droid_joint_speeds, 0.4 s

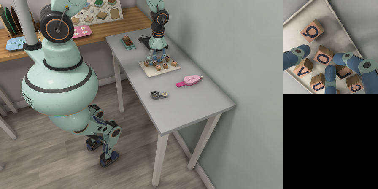R joints 23 33 115 7 25 -34, 388 -176 834, 0 0 -100, 100 8 0, 31, tips 0 -44 147, 12 6 147, -12 6 147. Torso joints 276. Base. Camera -283 -737 1469, 48 49 -73, 71 -70 1

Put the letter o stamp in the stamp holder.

[0.02, -0.02, 0.06, 0.02, -0.04, -0.03, 0.78, 0.000, 0.000, 0.000, 0.000, 0.000, 0.000, 0.000, 0.000, 0.000, 0.000, 0.000, 0.000, 0.000]
